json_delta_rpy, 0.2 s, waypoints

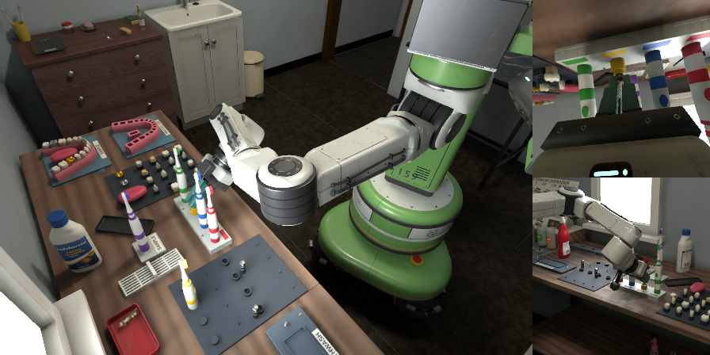R 626 -445 61, 71 -27 -64, 36 93 0, 10. Camera 1027 38 711, -61 -39 -68, -55 84 1

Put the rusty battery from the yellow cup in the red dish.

{"arm": {"position": {"x": -0.7, "y": -0.6, "z": 1.6}, "grip": 0.00}}
